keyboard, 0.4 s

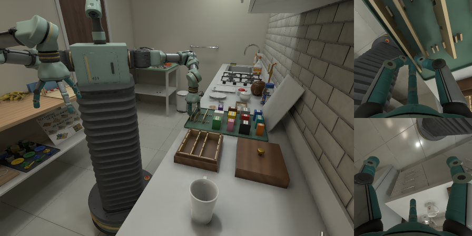R -422 250 624, -1 100 0, 96 1 27, 142, tips 0 -82 146, 71 41 146, -71 41 146. L 101 488 1050, 0 100 0, 95 0 -32, 0, tips 0 10 146, 5 -5 145, -5 -4 146. Base. Camera 533, 1 44 90, 100 -1 0

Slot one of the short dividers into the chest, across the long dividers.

R> x1 L> d2 r57 s17 q1 z28
